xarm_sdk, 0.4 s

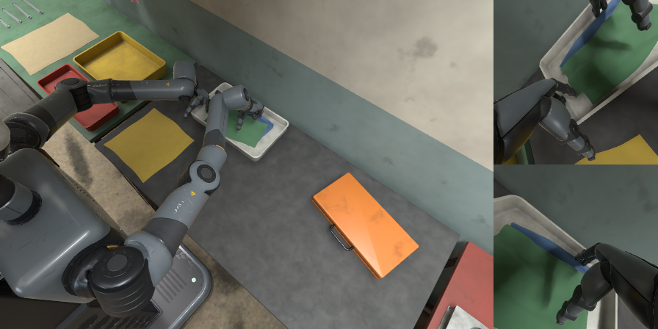R 732 44 52, -13 -2 -99, 99 1 -13, 96, tips 16 -13 122, 29 106 123, 6 107 125, -13 40 67. L 618 236 50, -42 9 -90, -91 -5 41, 71, tips 17 13 122, 29 -105 123, 6 -44 75, -13 -40 67. Base. Camera 194 -430 977, 36 32 -88, 67 -74 0
right.set_servo_cartesian([732.3, 44.0, 52.2, -172.5, 1.0, 90.9])
right.set_gripper_position(850)
right.move_thumb(16.3, -12.7, 121.8)
right.move_index(29.1, 106.0, 123.5)
right.move_middle(5.6, 106.9, 124.8)
right.move_ring(-13.1, 39.9, 66.7)
left.set_servo_cartesian([617.6, 235.9, 50.5, 155.4, 5.9, -89.3])
left.set_gripper_position(628)
left.move_thumb(16.6, 12.9, 121.8)
left.move_index(29.0, -105.0, 123.5)
left.move_middle(5.6, -44.0, 75.2)
left.move_ring(-13.1, -39.9, 66.5)
base.move(0.0, 0.0, 0.0)

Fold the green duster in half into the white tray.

right.set_servo_cartesian([732.3, 43.3, 43.4, -172.5, 1.0, 90.9])
right.set_gripper_position(846)
right.move_thumb(16.5, -12.9, 121.7)
right.move_index(28.8, 106.3, 123.4)
right.move_middle(5.6, 107.1, 124.8)
right.move_ring(-13.3, 39.9, 66.7)
left.set_servo_cartesian([616.6, 237.1, 49.0, 155.4, 5.9, -89.1])
left.set_gripper_position(629)
left.move_thumb(16.9, 12.5, 121.9)
left.move_index(29.1, -105.3, 123.4)
left.move_middle(5.6, -44.0, 75.1)
left.move_ring(-13.3, -40.7, 66.2)
